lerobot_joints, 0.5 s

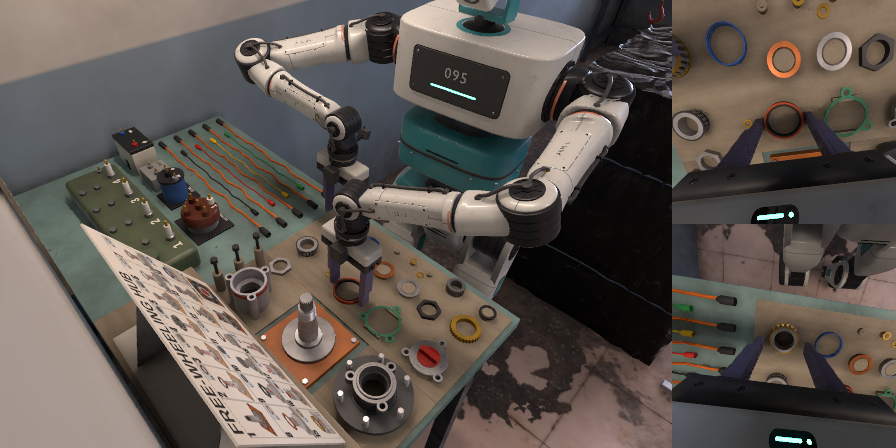R joints 75 52 -100 139 66 -83 95, 272 -177 856, 1 0 -100, 10 100 0, 74. L joints 82 6 -106 85 83 -73 75, 421 -27 821, 0 0 -100, 10 100 0, 80. Torso joints 394. Base. Camera 919 358 1602, -56 -47 -68, -65 76 1
{"right_j1.pos": 74.7, "right_j2.pos": 51.9, "right_j3.pos": -100.3, "right_j4.pos": 138.9, "right_j5.pos": 66.4, "right_j6.pos": -82.8, "right_j7.pos": 94.9, "right_grip.pos": 58, "left_j1.pos": 82.0, "left_j2.pos": 5.9, "left_j3.pos": -105.6, "left_j4.pos": 84.6, "left_j5.pos": 83.5, "left_j6.pos": -72.8, "left_j7.pos": 75.2, "left_grip.pos": 63, "t1.pos": 393.5, "forward.pos": 0.0, "left.pos": 0.0, "turn_left.pos": 0.0}

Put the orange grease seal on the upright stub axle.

{"right_j1.pos": 74.7, "right_j2.pos": 51.9, "right_j3.pos": -100.3, "right_j4.pos": 138.9, "right_j5.pos": 66.4, "right_j6.pos": -82.8, "right_j7.pos": 94.9, "right_grip.pos": 58, "left_j1.pos": 82.3, "left_j2.pos": 6.0, "left_j3.pos": -105.4, "left_j4.pos": 84.9, "left_j5.pos": 83.7, "left_j6.pos": -73.1, "left_j7.pos": 75.3, "left_grip.pos": 48, "t1.pos": 393.6, "forward.pos": 0.0, "left.pos": 0.0, "turn_left.pos": 0.0}
